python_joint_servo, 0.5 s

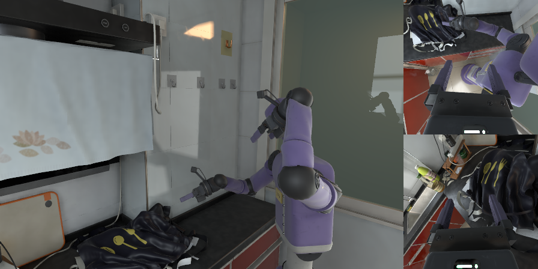R joints 25 41 -26 121 18 -53 -120, 456 -141 1060, 90 24 -35, 7 -90 -43, 68. L joints 121 46 -34 113 -51 98 36, 191 78 1369, 31 -66 -68, -88 -47 6, 68. Torso joints 431. Camera 417 833 1506, -4 -98 -17, -100 4 1
right.servo_j([0.433, 0.710, -0.451, 2.109, 0.306, -0.925, -2.096])
right.gripper.move(0.068)
left.servo_j([2.119, 0.808, -0.594, 1.981, -0.887, 1.715, 0.628])
left.gripper.move(0.068)
torso.move(0.431)

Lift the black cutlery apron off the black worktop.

right.servo_j([0.485, 0.706, -0.628, 2.081, 0.152, -1.320, -2.124])
left.servo_j([2.121, 0.806, -0.595, 1.977, -0.887, 1.716, 0.628])
